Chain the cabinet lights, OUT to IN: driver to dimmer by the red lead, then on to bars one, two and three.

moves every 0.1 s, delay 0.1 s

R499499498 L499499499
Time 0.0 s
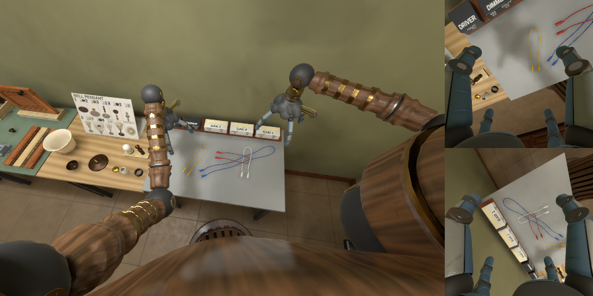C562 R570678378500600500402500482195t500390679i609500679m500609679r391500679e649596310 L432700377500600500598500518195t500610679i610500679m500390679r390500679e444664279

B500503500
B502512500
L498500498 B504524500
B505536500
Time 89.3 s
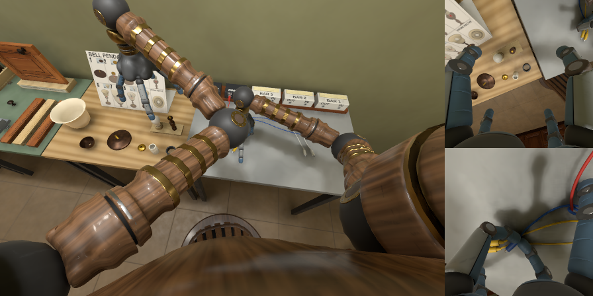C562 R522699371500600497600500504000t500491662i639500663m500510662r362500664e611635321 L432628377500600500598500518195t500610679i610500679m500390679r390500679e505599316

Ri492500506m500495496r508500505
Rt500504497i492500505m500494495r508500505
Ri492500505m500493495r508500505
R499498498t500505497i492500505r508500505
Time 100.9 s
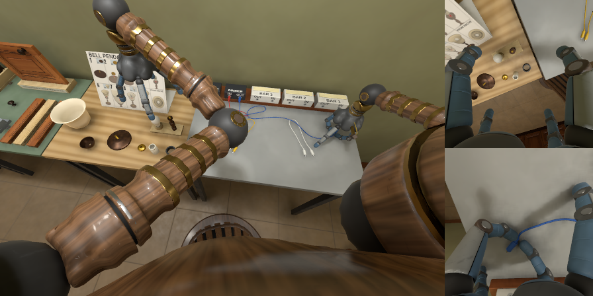C562 R647699378500600500444500583016t500482663i636500665m500517663r361500663e663584284 L431628378500600500598500518195t500610679i610500679m500390679r390500679e504599316

Ri510500491r496500497
R499498499i505500495
Ri501500499r501500501
R499498499
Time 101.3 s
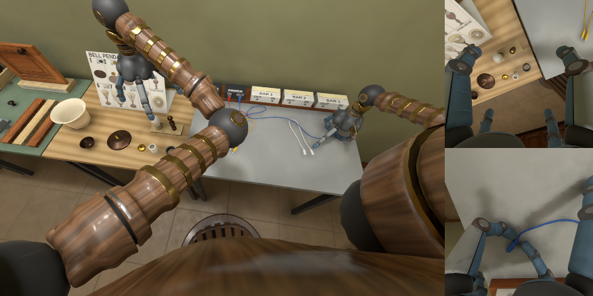C562 R647699377502600501444500583020t500480663i647500656m500520663r353500657e663584283 L431628378500600500598500518195t500610679i610500679m500390679r390500679e504599316

R499496499
R500491500i499500501m500499500
R503479501500501500500t500501500
R507469503500503500500e503482500
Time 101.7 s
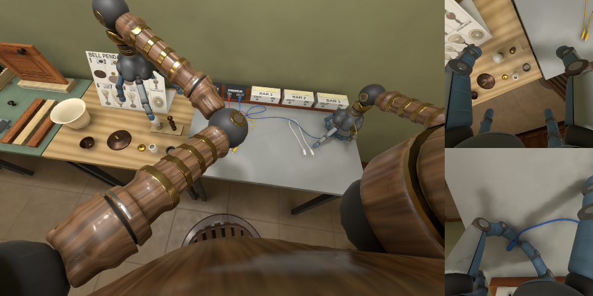C562 R647698378502600501444500583020t500480663i647500657m500520663r355500658e664583283 L431628378500600500598500518195t500610679i610500679m500390679r390500679e504599316

R515470506500506501500
R519479510499508502500
R517489509499506501500
R511496506
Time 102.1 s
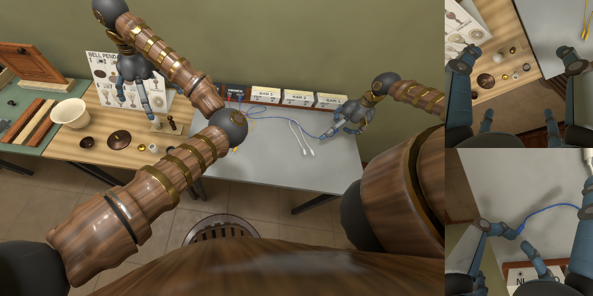C562 R653687381500600501451500587019t500481663i646500657m500519663r355500658e665577284 L431628378500600500598500518195t500610679i610500679m500390679r390500679e504599316

R505498502
hold
R499499498
hold
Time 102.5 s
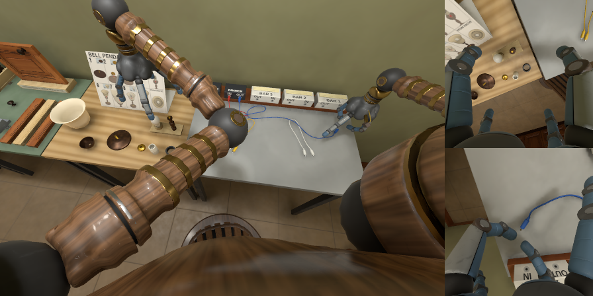C562 R656686382500600500453500588019t500481663i646500657m500519663r355500658e664577284 L431628378500600500598500518195t500610679i610500679m500390679r390500679e504599316

hold
hold
hold
R494501496500498500500
R489505493501494499500
